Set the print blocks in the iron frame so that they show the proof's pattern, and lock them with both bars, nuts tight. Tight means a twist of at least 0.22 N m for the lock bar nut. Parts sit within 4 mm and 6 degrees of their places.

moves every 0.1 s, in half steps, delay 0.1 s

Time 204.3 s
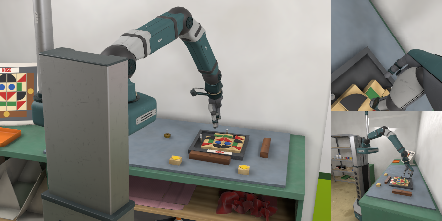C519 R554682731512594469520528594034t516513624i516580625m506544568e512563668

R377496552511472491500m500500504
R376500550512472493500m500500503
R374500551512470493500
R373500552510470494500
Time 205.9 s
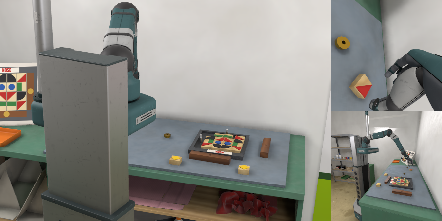C519 R466681770535592517453501589035t516512624i516581625m506544574e464561682

hold
R497532502503500501500
R497560502
R498572501
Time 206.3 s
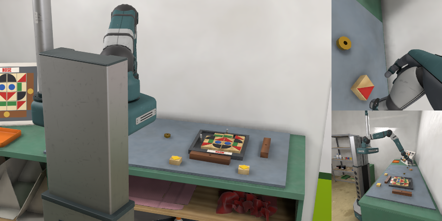C519 R465685770534592518453500589035t516512624i516581625m506544574e464563683

R499562503
R500538500
R499514498
hold
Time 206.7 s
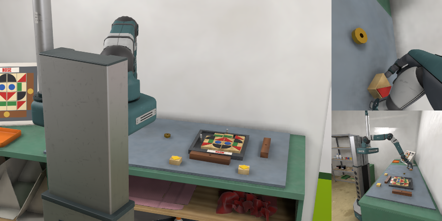C519 R465695770534592518453500589035t516512624i516581625m506544574e464574685

hold
Rt500506500i500494500
Rt500512500i500488500
Rt500512500i500488500
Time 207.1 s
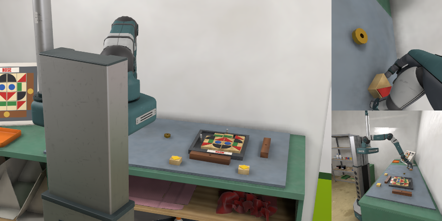C519 R465696770534592518453500588031t516515625i516578625m506544574e464574685

Rt499500500i500499500
Rt500503499i500497499m500500499
Ri500496499m500500497
R502500499499502503500t500505499i500495499
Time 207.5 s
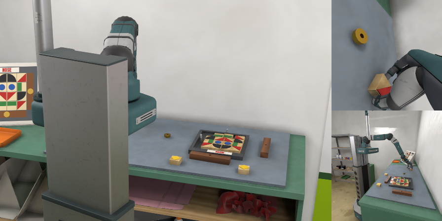C519 R465696770534592518453500588023t515520624i515572625m507544573e464574685

R503500501498510508500i500495499m500500497
R504500502495518515500m500500497
R504500502491524520500t500505500m500500497
R504500502491526520500m500500497
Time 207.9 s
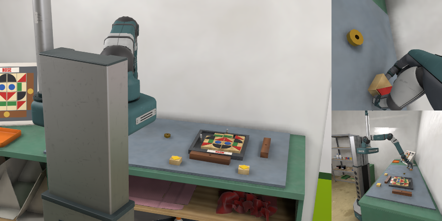C519 R465696770529595513461499592022t515520624i515572625m507544569e464574685

R501500502495518515500
hold
hold
hold
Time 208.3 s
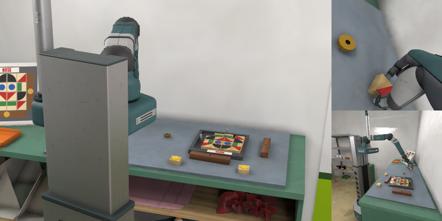C519 R465696770522597507471499596022t514520625i515572625m507544567e465575685

R508468498t501508498i501492499m500500499
R521434492500502500500t502510498i502490499m500501498
R553418479500510500500t501511498i501489498m500500497
R589430465500516500500i501489498m500500497
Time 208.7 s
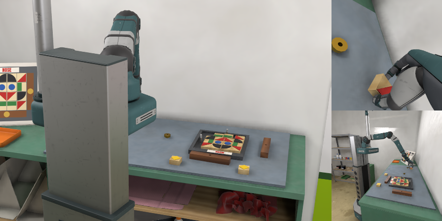C519 R468687769522597507473499596022t515521624i515571625m507545566e466569684

R616458455500520500500m500500498
R629486449500522500500m500501499
R634498446498524501500
R635500445498526501500
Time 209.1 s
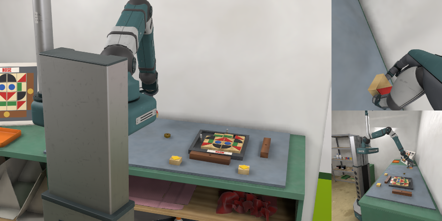C519 R491680760523597504487498599022t515521624i515571625m507545563e476557680

R637500444500526500500
R638500446499526498500
R637500444499524498500
R635500445499526498500
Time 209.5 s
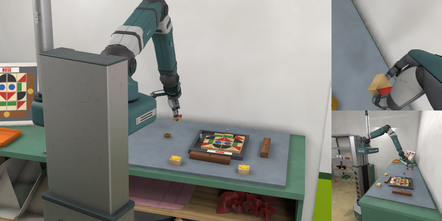C519 R518680749523597500506499600022t515521624i515571625m507545563e490554676

R634500446500526500500
R626502449500524500500
R599512458499518498500
R567522471499512498500
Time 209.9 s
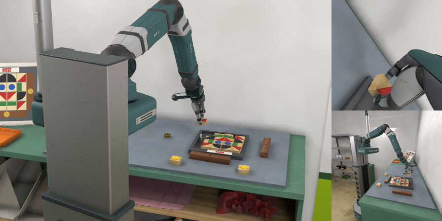C519 R544681738522597496523499597022t515521624i515571625m507545563e503555670

R536518485
hold
hold
hold
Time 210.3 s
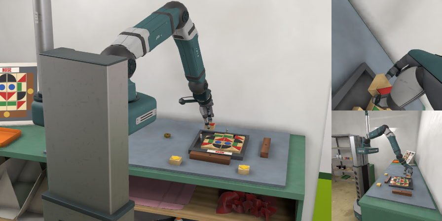C519 R550684735523597494527499596022t515521624i515571625m507545563e508558669

hold
R498526501
R497550499
R502554499498500501500
R510540496
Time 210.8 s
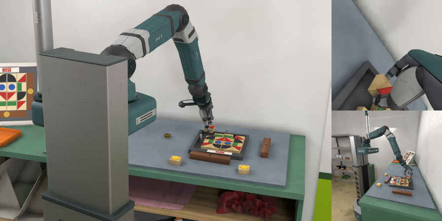C519 R550688735523597494527499596022t515521624i515571625m507545563e509562670

R519520493499500498500
R524506493500500496500t500508499i502492499
R517500494t500503500i501497500
Rt500499500i500501500
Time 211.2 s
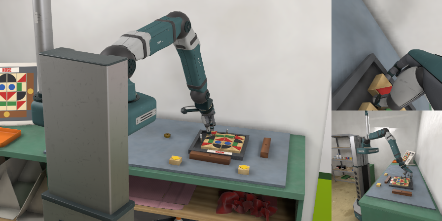C519 R553694734524597493527500596022t515521624i515571625m507545563e511567670

Rt500497500i499503500
Rt499496500i499504500
hold
Rt500499500
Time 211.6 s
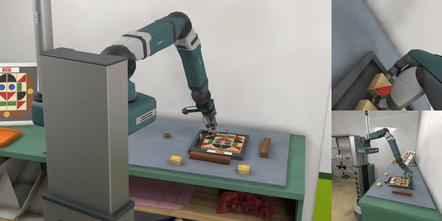C519 R554694734524597493527500596026t515518625i515574625m507545563e511567670

hold
Rt500499500
Rt500498500i500503500
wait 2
R501500502498500501500i500503500
R500496504486502511500i500504500
R502492508473502521500t500498500
R503490512465502526500i500504500
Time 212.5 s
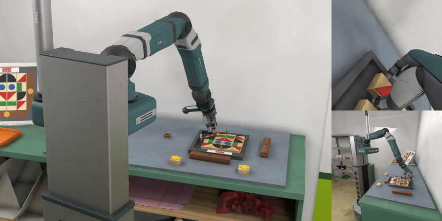C519 R554693734521597490527504596028t515517624i515574625m507545563e511567670

R504488510465502526500t500500499
R501492495475502517500t500501500
R498498478i500504500
R497500469m500500501
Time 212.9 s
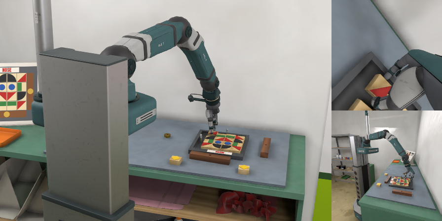C519 R554691734506595468526530592030t515516624i515577625m507545563e512571670

R497500469499500498500i500499500m500499502
R499502479i500497500
Rm500500501
hold
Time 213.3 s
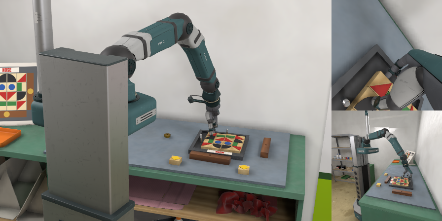C519 R553691729506594467526530592029t515517624i515578625m507544565e512568669

hold
R503498505500498500500i500497500
R506492513
R507468512
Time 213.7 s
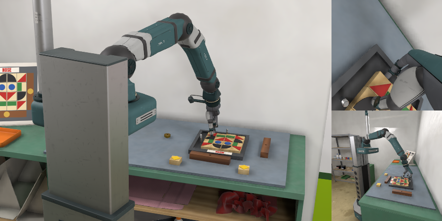C519 R554691729506594467525531592029t515517624i515576625m507545565e512568669

R518446503i500501500m500499503
R557452489496500498500m500499505
R592480479495500499500m500500506
R593516480493500500500m500500506
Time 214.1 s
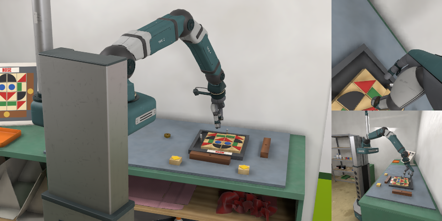C519 R562683729507594466525532591028t515517624i515576625m507544569e514565667

R569538486495498499500
R534544486
R509536485m500500501
R500520484
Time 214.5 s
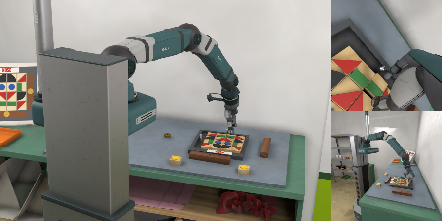C519 R573689726508592462525535590028t515517624i515576625m507544573e520576665

R495508484
R496500490
hold
hold
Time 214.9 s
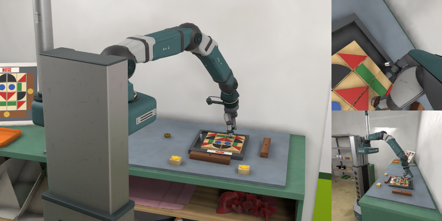C519 R573691723508592463525534591029t515517624i515578625m507544574e520576664

R501498506i501498500
R503492512
R500468507502500499500
R494444490504500495500t500501500
R476446454508500490500
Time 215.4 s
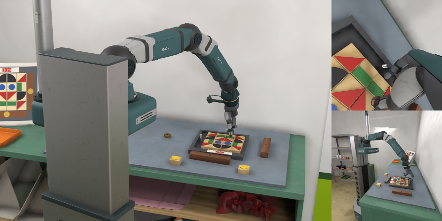C519 R573689725508593463525534591028t515517624i515577625m507544574e520575665

R459466417515500486500
R447484394517502482500
R440492382520502479500
R437496377520504479500
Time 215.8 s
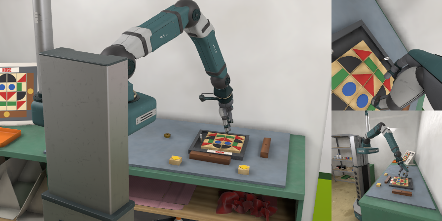C519 R566681711518595472528522593027t515518624i516576625m507544574e518553659

R438498379518504480500
R449500393515504482500
R459502415511504484500
R477502446506504491500
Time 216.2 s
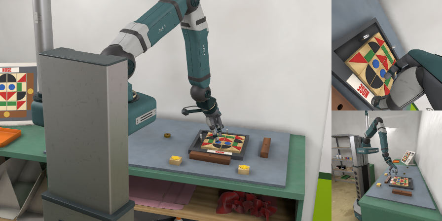C519 R554679688532594485533504594027t515518624i516576625m507544574e517542652

R491502477502502496500
hold
R502502499
R502502499
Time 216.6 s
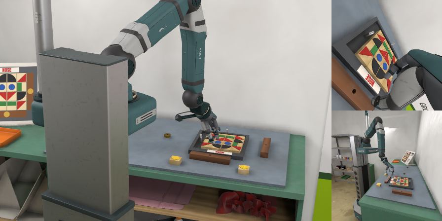C519 R551679681536593488534499594027t515518624i516576625m507544574e518542651

hold
R495510496
R482534485498498501500
R470558478
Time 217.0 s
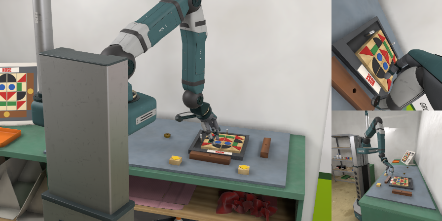C519 R551680681535593488534500594027t515518624i516576625m507544574e518543651

R475570482
R488564491
R495536496
hold
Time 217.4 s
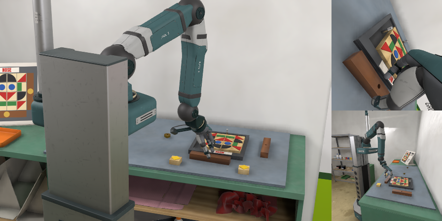C519 R547693678535593487533500594027t515518624i516576625m507544574e522554656

hold
R500500500
Rt500502500i500498500
Rt500512500i500489500
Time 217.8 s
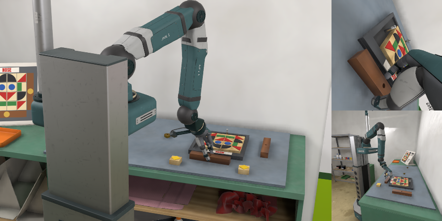C519 R546694677535593487533500594027t515518624i516576625m507544574e522556656

Ri500489500
Rt500511500i500489500
Rt500502499i500497499
Rt501506498i501494498m500500498
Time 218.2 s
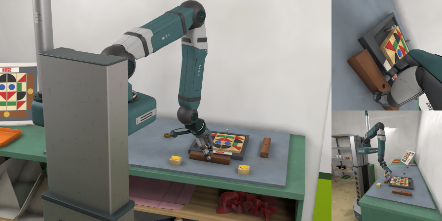C519 R546694677535593487533500594014t515526625i515568626m507544574e522556656

Rt501509497i502491497m500500497
R483500484502504503500i501491498m500500497
R461500463502510508500t500510498i501490498m500500497
R462500460508522516500m500500497
R479500473512534523500m500500497
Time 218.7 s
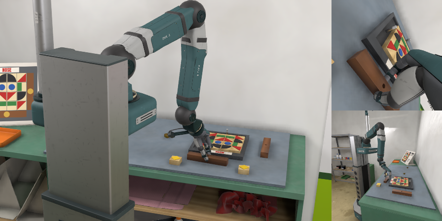C519 R543694674532594487536500593014t516527624i516567625m507544570e522555656

R494500490510528520500m500500497
R498500497504514510500
R499500498499496498500t502510498m500500497
R497502499494484490500
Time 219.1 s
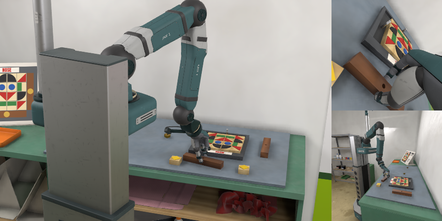C519 R539694671519598489552500586014t514527624i516567625m507544567e523554655

R496502500490474483500m500500497
R496502500489470478500
R496502500492478484500
hold
